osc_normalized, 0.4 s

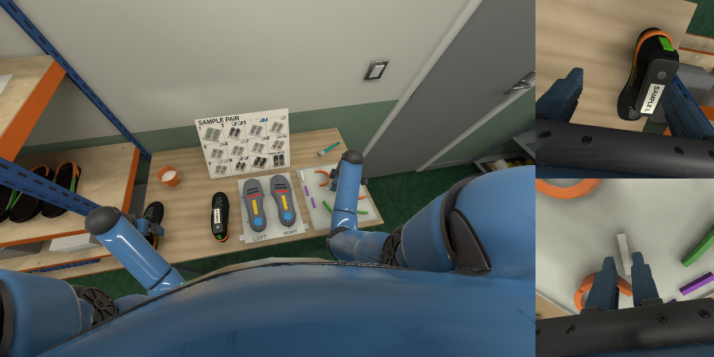R 451 -399 48, 0 0 -100, -86 51 0, 20. L 342 401 142, 9 6 -99, -1 100 6, 94. Base. Head -10 60. Camera 96 -11 852, 49 -9 -87, -18 -98 0

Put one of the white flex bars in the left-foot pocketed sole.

[-0.003, 0.008, -0.148, -0.016, -0.011, 0.000, 0.57, 0.000, 0.000, 0.000, 0.000, 0.000, 0.000, -1.00, 0.000, 0.000, 0.000, 0.000, 0.000]
